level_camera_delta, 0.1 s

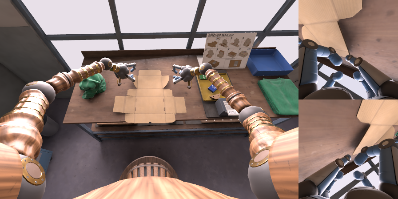R 218 845 737, -57 72 40, -59 -69 41, 14, tips 0 0 179, 34 0 132, 0 34 132, -35 0 132. L -147 839 747, 49 79 36, -64 61 -47, 15, tips 0 0 178, 34 0 132, 0 -34 132, -34 0 132. Base. Head -2 59. Camera 908, 0 86 52, 100 0 0

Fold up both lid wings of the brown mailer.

R500500500500500500501i500501500m500500500r500500500 L491512500500500500501t500500500i500501501m500500500r500500500 B500500500
